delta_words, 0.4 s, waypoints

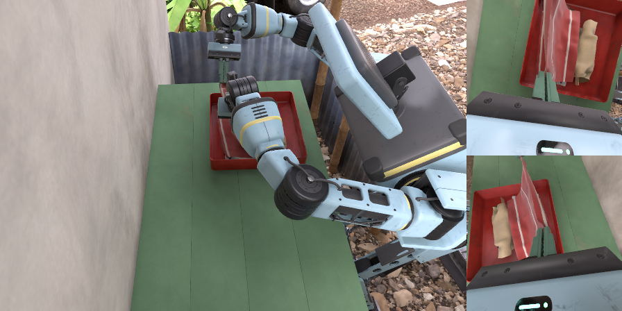R -35 798 1099, -4 71 -70, -99 -11 -5, 2. L 2 793 879, -10 89 45, 99 9 5, 2. Base. Camera 974, 0 73 68, 100 0 0

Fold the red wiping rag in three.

R left 23 down 21 near 2 tipaway 1 close 2 L left 23 down 21 near 2 tipaway 0 close 1 B500500500
